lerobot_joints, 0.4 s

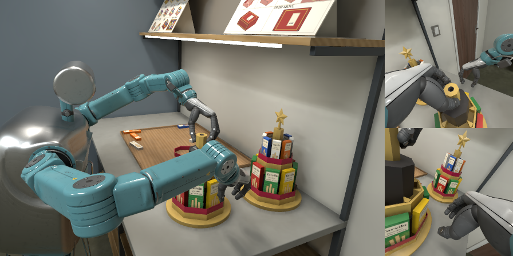R joints 134 63 -111 90 115 -53 11, 609 -298 123, -7 34 -94, 96 28 3, 34, tips 15 22 125, 21 71 126, 4 72 126. L joints 134 1 -88 69 101 -58 63, 557 -166 254, -17 -46 -87, -94 35 0, 29, tips 16 -23 124, 21 -67 125, 4 -67 125. Torso joints 159. Base. Camera 326 -961 568, 23 92 -32, 97 -23 3
{"right_j1.pos": 133.8, "right_j2.pos": 63.4, "right_j3.pos": -110.9, "right_j4.pos": 90.1, "right_j5.pos": 115.0, "right_j6.pos": -53.2, "right_j7.pos": 11.4, "right_grip.pos": 36, "right_thumb_x.pos": 14.9, "right_thumb_y.pos": 22.0, "right_thumb_z.pos": 124.8, "right_index_x.pos": 21.5, "right_index_y.pos": 71.2, "right_index_z.pos": 125.8, "right_middle_x.pos": 4.1, "right_middle_y.pos": 71.7, "right_middle_z.pos": 125.6, "left_j1.pos": 133.8, "left_j2.pos": 1.4, "left_j3.pos": -88.3, "left_j4.pos": 69.0, "left_j5.pos": 101.4, "left_j6.pos": -57.8, "left_j7.pos": 62.8, "left_grip.pos": 30, "left_thumb_x.pos": 15.7, "left_thumb_y.pos": -23.4, "left_thumb_z.pos": 124.5, "left_index_x.pos": 21.2, "left_index_y.pos": -66.9, "left_index_z.pos": 125.3, "left_middle_x.pos": 3.8, "left_middle_y.pos": -67.1, "left_middle_z.pos": 125.3, "t1.pos": 159.4, "forward.pos": 0.0, "left.pos": 0.0, "turn_left.pos": 0.0}

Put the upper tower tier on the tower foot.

{"right_j1.pos": 133.8, "right_j2.pos": 63.4, "right_j3.pos": -110.9, "right_j4.pos": 90.0, "right_j5.pos": 115.0, "right_j6.pos": -53.2, "right_j7.pos": 11.3, "right_grip.pos": 36, "right_thumb_x.pos": 15.0, "right_thumb_y.pos": 22.0, "right_thumb_z.pos": 124.8, "right_index_x.pos": 21.5, "right_index_y.pos": 71.2, "right_index_z.pos": 125.8, "right_middle_x.pos": 4.1, "right_middle_y.pos": 71.6, "right_middle_z.pos": 125.7, "left_j1.pos": 133.3, "left_j2.pos": 1.7, "left_j3.pos": -88.7, "left_j4.pos": 69.9, "left_j5.pos": 100.7, "left_j6.pos": -57.2, "left_j7.pos": 63.4, "left_grip.pos": 31, "left_thumb_x.pos": 16.1, "left_thumb_y.pos": -22.2, "left_thumb_z.pos": 124.5, "left_index_x.pos": 21.2, "left_index_y.pos": -67.9, "left_index_z.pos": 125.3, "left_middle_x.pos": 3.7, "left_middle_y.pos": -68.0, "left_middle_z.pos": 125.2, "t1.pos": 159.4, "forward.pos": -0.1, "left.pos": 0.1, "turn_left.pos": 0.0}
